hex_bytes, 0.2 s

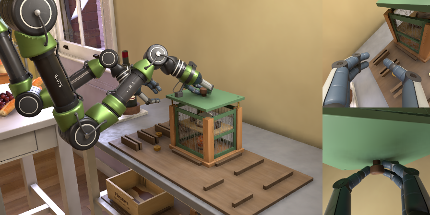R 129 437 1362, 51 66 56, -74 0 67, 22, tips 0 -19 144, 12 20 146, -12 20 146. L -47 493 1513, 75 54 38, 0 57 -82, 31, tips 0 24 145, 12 -24 146, -12 -24 147. Base. Camera 688, -2 34 94, 100 6 0

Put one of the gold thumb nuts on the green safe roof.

800800800800800800EFF80080080080080080080080080075E88F8B1792592581C17800800800800800800800800800800800800
